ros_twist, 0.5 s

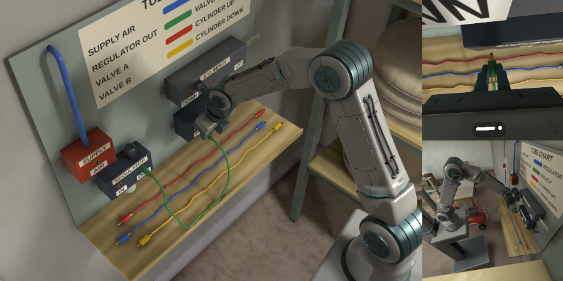R 629 -78 135, 33 -5 -94, -14 -99 0, 14. Base. Camera 51 673 1179, 40 -53 -75, -81 -59 -1

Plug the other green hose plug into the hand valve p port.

twist: {linear: {x: 0.037, y: -0.005, z: 0.001}, angular: {x: 0.00, y: 0.00, z: 0.00}}
gripper: {position: 0.000}
cmd_vel: {linear: {x: 0.000, y: 0.000}, angular: {z: 0.000}}
